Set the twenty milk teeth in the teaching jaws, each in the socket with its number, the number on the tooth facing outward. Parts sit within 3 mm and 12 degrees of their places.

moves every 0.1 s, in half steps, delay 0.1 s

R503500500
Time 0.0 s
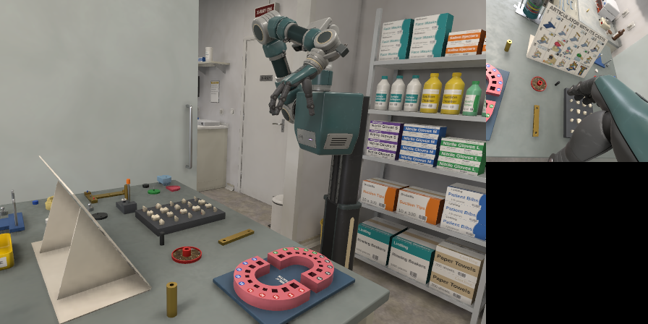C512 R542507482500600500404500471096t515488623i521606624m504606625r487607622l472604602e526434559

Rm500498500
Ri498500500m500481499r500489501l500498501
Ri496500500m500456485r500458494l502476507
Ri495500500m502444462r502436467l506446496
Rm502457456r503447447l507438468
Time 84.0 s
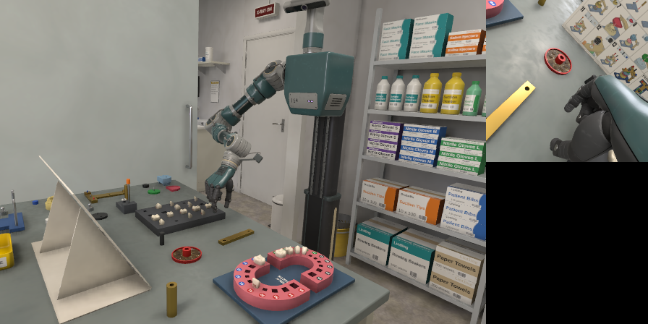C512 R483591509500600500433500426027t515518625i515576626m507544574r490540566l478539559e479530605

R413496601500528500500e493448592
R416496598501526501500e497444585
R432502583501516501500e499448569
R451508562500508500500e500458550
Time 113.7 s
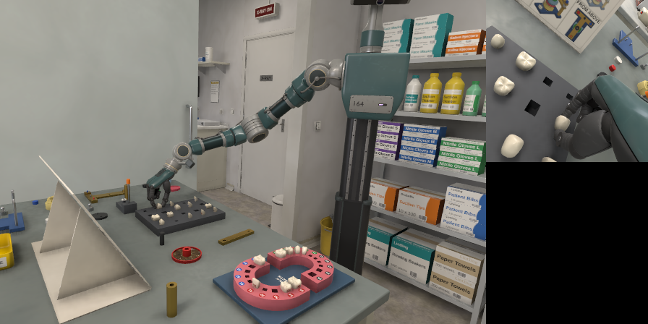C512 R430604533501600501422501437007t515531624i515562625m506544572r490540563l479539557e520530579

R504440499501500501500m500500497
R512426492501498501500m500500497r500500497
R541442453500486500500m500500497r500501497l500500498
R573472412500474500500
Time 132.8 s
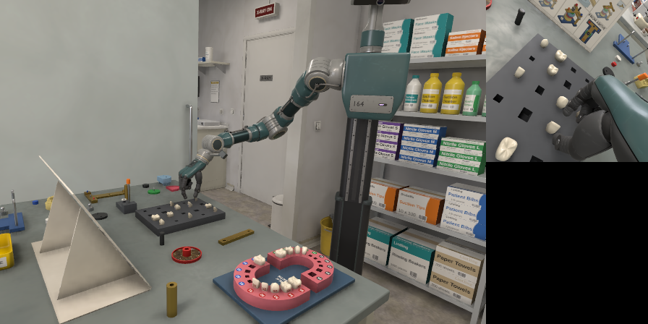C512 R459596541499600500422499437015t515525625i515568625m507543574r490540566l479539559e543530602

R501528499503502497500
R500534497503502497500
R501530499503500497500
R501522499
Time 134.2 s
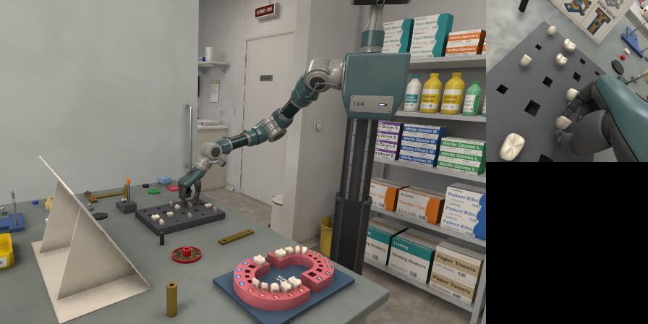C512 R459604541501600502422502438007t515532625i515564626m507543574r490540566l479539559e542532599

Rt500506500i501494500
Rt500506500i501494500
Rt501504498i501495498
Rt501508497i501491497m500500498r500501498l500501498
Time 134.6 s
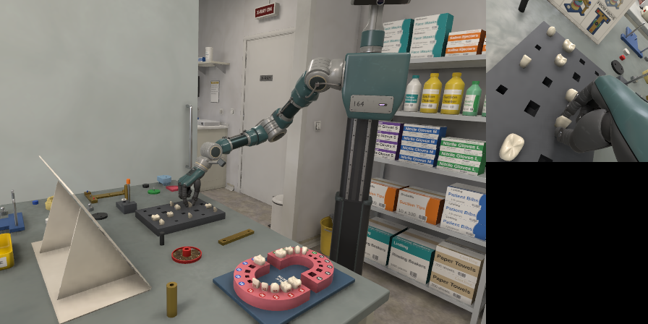C512 R458604541501600502422502438002t515535626i516561627m507544574r490540566l479539559e542532599

Rt501509496i501490496m500500497r500500497l501500497
R503492500t501510497l501501497
R503478500m500500497r500500497l501501498
R501456499m500500497r500500497l500500498
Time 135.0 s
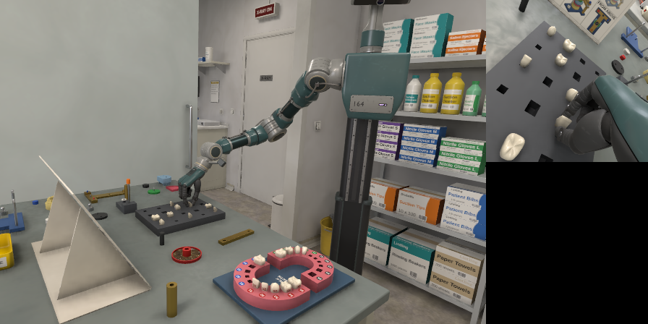C512 R459603541502600502422502438001t515535624i516560626m507544571r491540563l479540556e542531600

R503436497m500500497l500500498
R515436472500502500500m500500497r500500497l500500498
R536456428500504500500
R551480388500504500500m500500497r499500497l500501498
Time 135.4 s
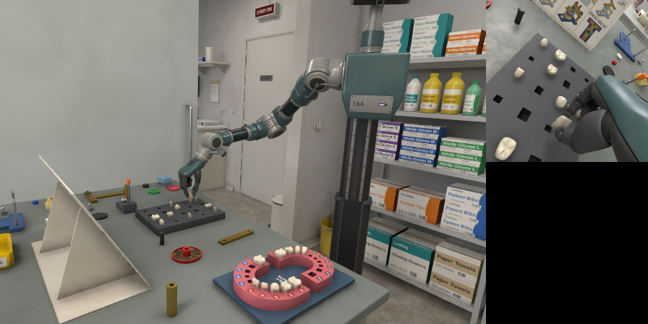C512 R460592538501600502421502438001t515535624i516560625m507544568r491540560l479540554e542530601

R558492372500506500500
R559496370500506500500m500500497r500501498l500501498
R558496372500506500500
R556494373499504501500
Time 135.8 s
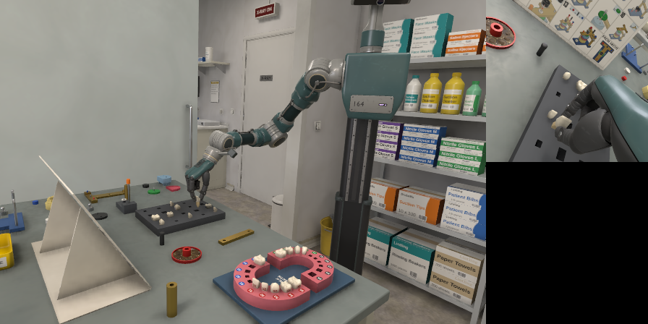C512 R472590511501600502419502441001t515535624i516560625m507544565r490541557l478541552e542541587

R559494373497506500500m500501498r499501499l500501499
R559494373
R559494373499506499500
R558494374500506500500r500502499
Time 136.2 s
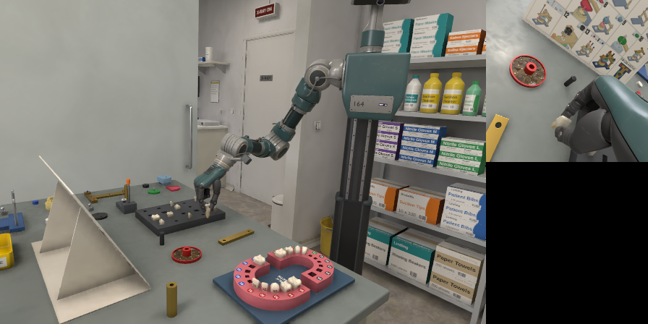C512 R483589484501600501417501444002t515535624i516560625m507545563r490542556l478542551e542551567

R558492374500506500500
R558490374499506501500
R558490374
R558490374500504500500
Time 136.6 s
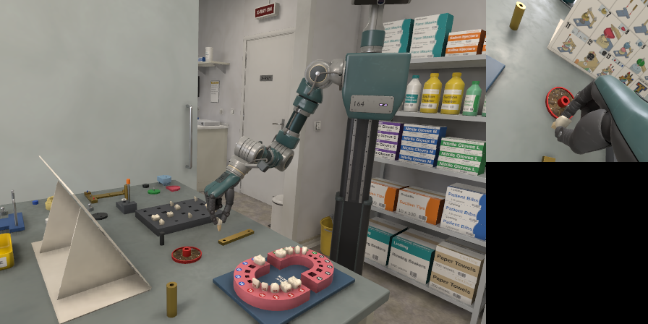C512 R496587454501600501414501448002t515535624i516560625m507545562r490543556l478542551e545555543

R558488374499506499500
R559488373499506499500e511482386
R560488374499506501500e491468394
R553490387499506501500e474458409
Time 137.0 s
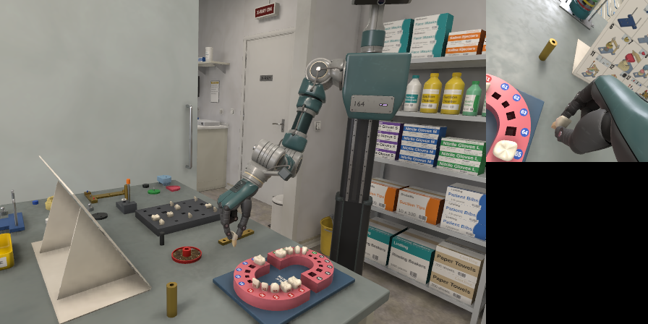C512 R508585427501600501412501452002t515535624i516560625m507545562r490543556l478542551e547552519

R542496411497506500500e474458426
R527506444499504499500e479468451
R515518475e485482478
R504518496e490494495
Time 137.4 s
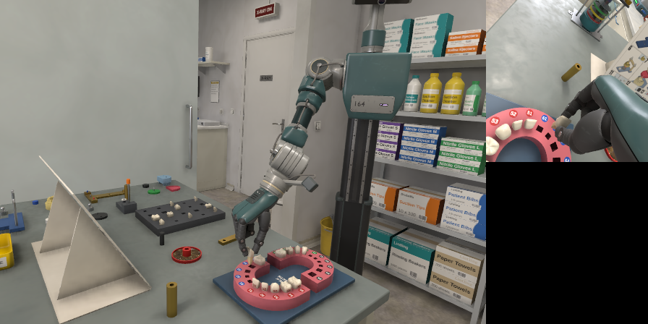C512 R514587413500600500411500454002t515535624i516560625m507545562r490543556l478542551e543545508

R503508503e494498500
R503502503
hold
hold
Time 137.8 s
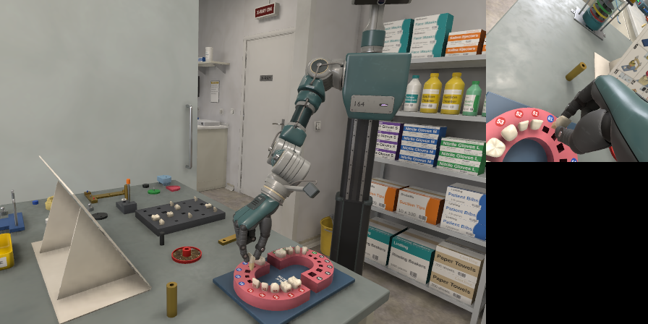C512 R513588413501600500411500454002t515535624i516560625m507545562r490543556l478542551e542545509

hold
hold
R503498503
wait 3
R501508501501500501500
R500518503503500503500
R500528503
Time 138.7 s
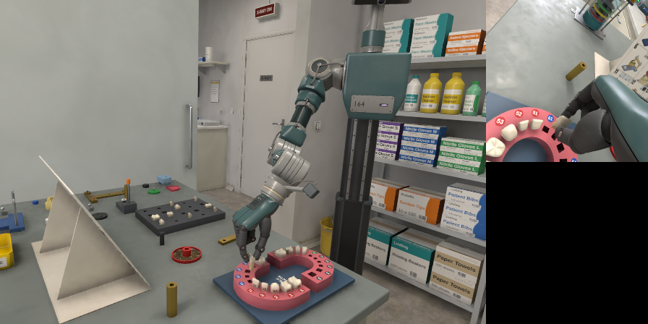C512 R513589414500600501411500454002t515535624i516560625m507545562r490543556l478542551e543545509

R501532501
R503532500
R503528500
R504524502
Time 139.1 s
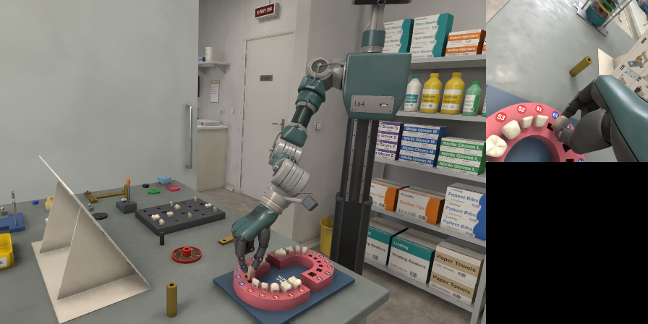C512 R513596414499600501411500454002t515535624i516560625m507545562r490543556l478542551e544546509

R504520502
R504512502
R504506502
R503502503
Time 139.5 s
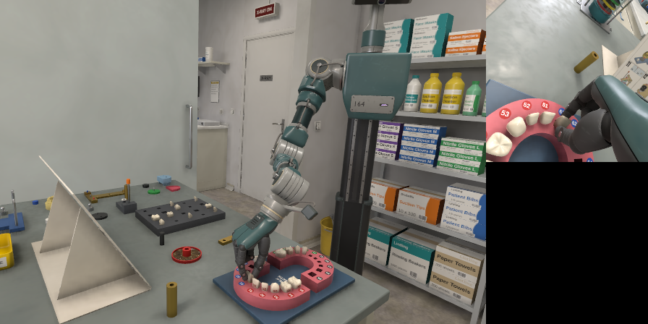C512 R513600414499600501411500454002t515535624i516560625m507545562r490543556l478542551e545546508

R501500501
hold
hold
Rt500507498i501493498
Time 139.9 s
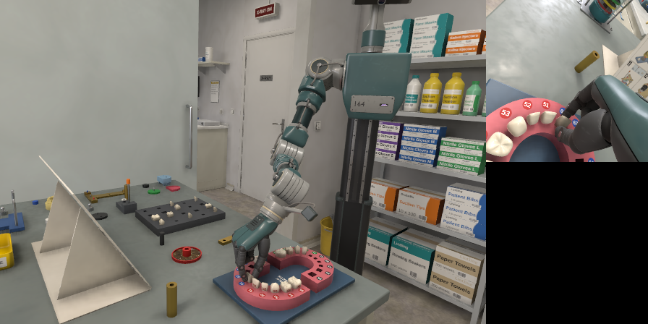C512 R513600414499600501411500454002t515535624i516560625m507545562r490543556l478542551e545546508

R503496503t500502499i500498499
Rt500499500i500501500
R501496501t500499500i500501500
Rt500498500i500502500
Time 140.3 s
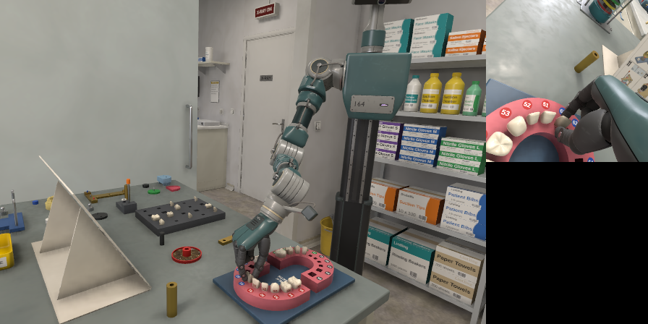C512 R513600414499600501411500454004t515534624i515561626m507545562r490543556l478542551e544546509

R503492500t500498500i500502500
R504478502t500494500i499505500m500500502r500499501l500499501
R500458506t500489500i499510500r500499502
R484440529i500508500m500499507r500498506l500499504
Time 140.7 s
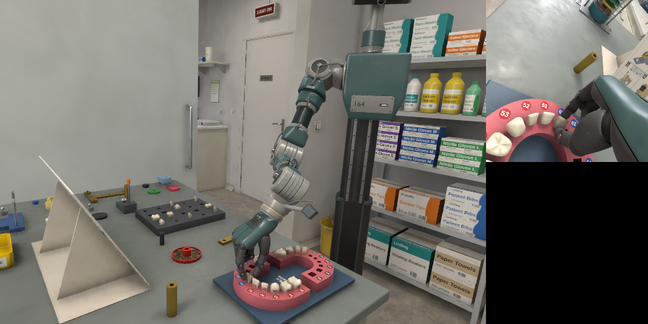C512 R513595414499600501411500454012t515528625i515567626m507545564r490542557l478541551e544546509

R463428557500498500500t500494500m500499504r500499504l501498506
R442438590500494500500m499499508r500498507e442502579
R429452611500494500500r500499505l500500503e436500599
R424468621501494501500m499500505l500500502e440496611
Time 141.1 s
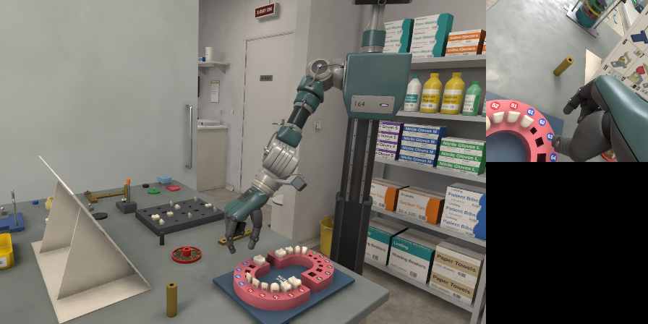C512 R504584427499600501412500452020t515522625i515572626m506543570r490540563l479539557e534547525

R426474619500492500500m500500502r500500502l500500502
R427480621500492500500
R428484622500494500500m500500501
R430490624500494500500
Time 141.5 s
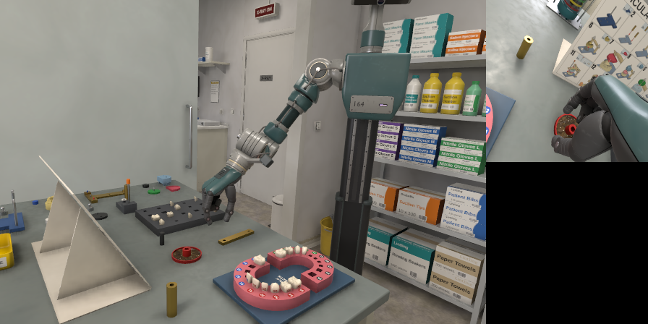C512 R486579456500600501415500448020t515522625i515572626m506543574r490540566l478540559e524543550

R431494625500494500500
R432498627501494501500
R432500627501492501500e487440614
R435506627500492500500
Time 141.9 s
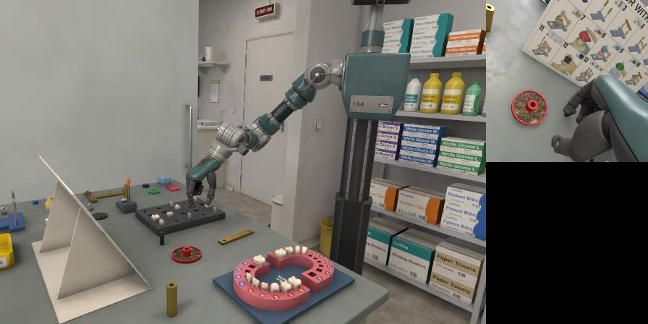C512 R473579479500600501417500444020t515522625i515572626m506543574r490540566l478540559e520533574

R437510628500494500500
R440516628500494500500
R440522628499494501500
R442532628499494501500
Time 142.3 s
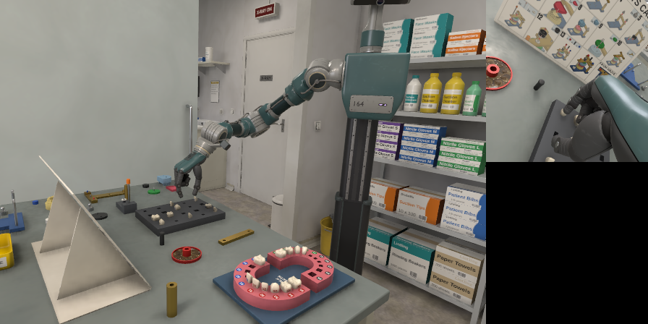C512 R457582509500600499420500440020t515522625i515572626m506543574r490540566l478540559e523523592

R448540623501496501500
R459546599501496501500
R474550569
R489544535
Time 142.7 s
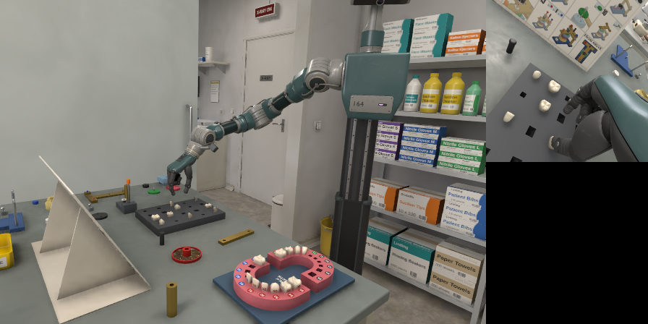C512 R449590530500600499422499438020t515522625i515572626m506543574r490540566l478540559e526518599

R498534510
R501518499
hold
R504500499
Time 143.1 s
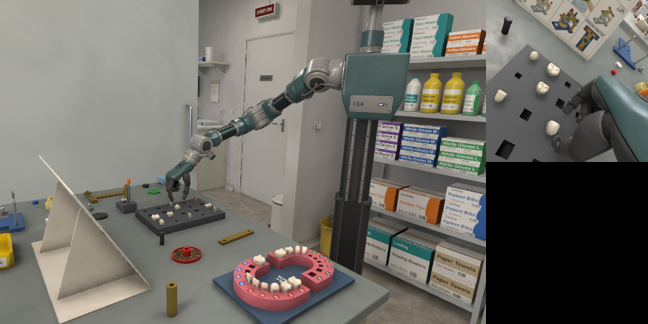C512 R448596533499600500422499438020t515522625i515572626m506543574r490540566l478540559e526520598

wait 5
R504498499
hold
hold
hold
R501514499501500499500
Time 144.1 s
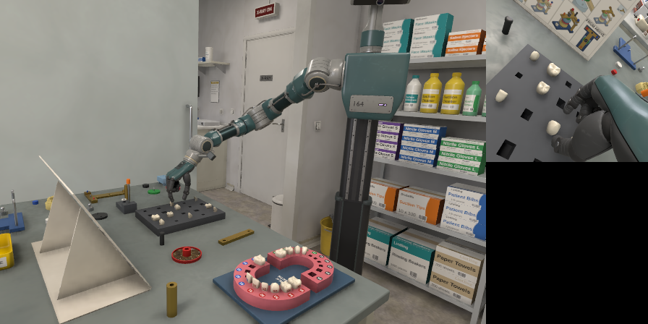C512 R448596533499600500422499438020t515522625i515572626m506543574r490540566l478540559e526520598

R499528499503500497500
R497532500
R499528499503502500500
R503522500
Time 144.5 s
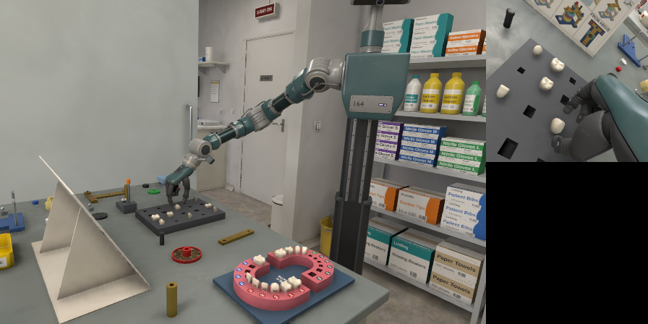C512 R448601533501600501422501438020t515522625i515572626m506543574r490540566l478540559e525522595

R503514500
R503506500
hold
hold
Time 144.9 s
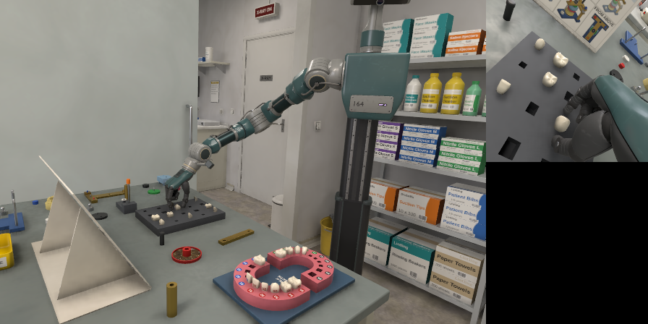C512 R448604533501600502421502438020t515522625i515572626m506543574r490540566l478540559e525523595

Rt500506500i499494500
R506502500t500512500i500488500
Rt500512500i500487500
R504502502t501504499i501494499
Rt501508498i502491497m500500497r500500498l501500498
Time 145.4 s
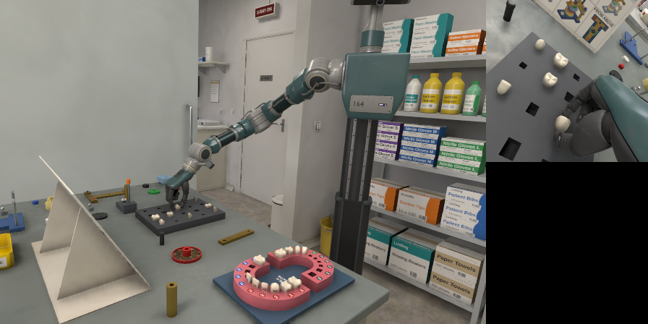C512 R448604533500600502421501438007t515531625i515564626m506543574r490540566l478540559e526523595

Rt501509497i502490497r500500497
R504494499m500500497l501501497
R504480499i500492498m500500497r500500497
R504454499m500500497r500500497l500500498
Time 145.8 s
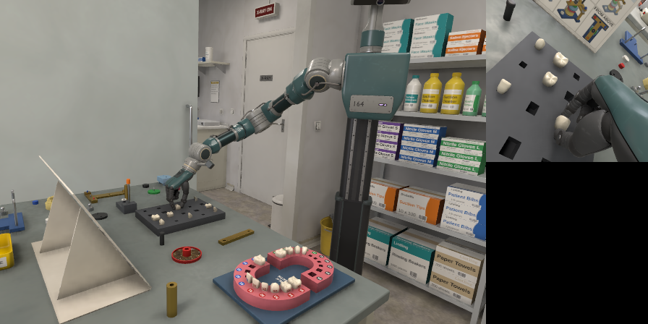C512 R448603533501600502421502438006t515532624i516563626m506544571r490540563l479540557e526522595

R504430499m500500497l500500498
R526436475500502500500m500500497r500500497l500500498e498478516
R560468435500510500500e513518496
R585494404500516500500m500500497r500501497l500501498e528560471
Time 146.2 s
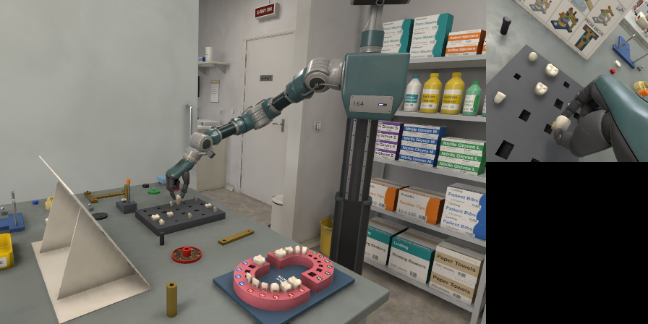C512 R451592530501600502421502439006t515532624i515563626m506544567r490540560l479540554e527520598

R591504390499522499500
R590506385499524499500m500500497r500501498l500501498
R586506384500526500500
R583502384500526500500
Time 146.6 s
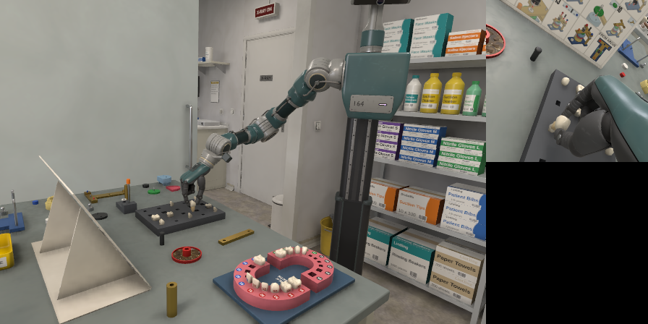C512 R471593503501600501411502455006t515532624i515563626m506544564r490541557l478542552e535538586

R581500382500526500500m500501499r499501499l500500499
R581498382500526500500
R579496382500528500500
R574492381499530499500r500502499
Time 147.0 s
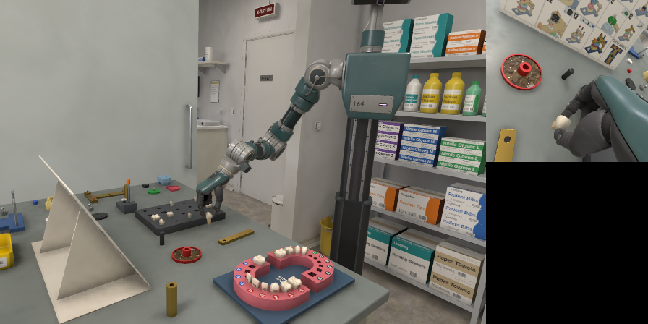C512 R486593481501600501405501470006t515532624i515563626m506545563r490542556l478542551e542552562

R572490378499530499500
R570484376500530500500
R567482376500532500500e530500357
R563476375500534500500e511480357
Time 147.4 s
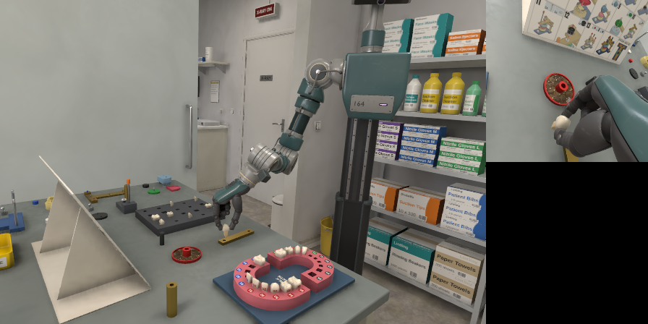C512 R501590455501600501400501491007t515532624i515563626m506545563r490543556l478542551e549556532

R556474373499536501500e513462353
R545474384499536501500e523454361
R535482406499534499500
R523496440499524499500
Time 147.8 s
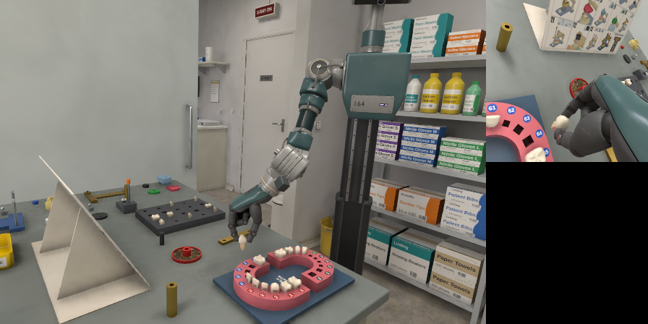C512 R511585429500600500401500517007t515532624i515563626m506545563r490543556l478542551e553547504

R512512475500512500500
R504518499
R501510504
hold
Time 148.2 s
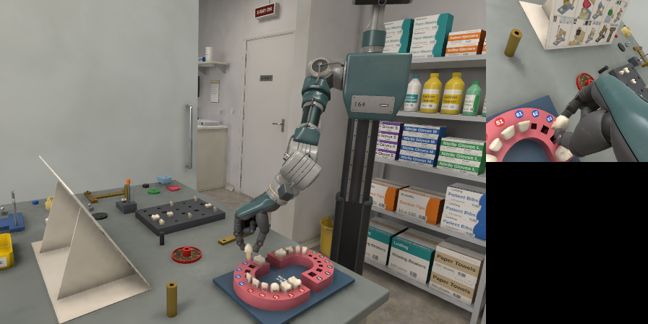C512 R513587424500600500403500525007t515532624i515563626m506545563r490543556l478542551e555545499

hold
hold
R501510501
R501520501
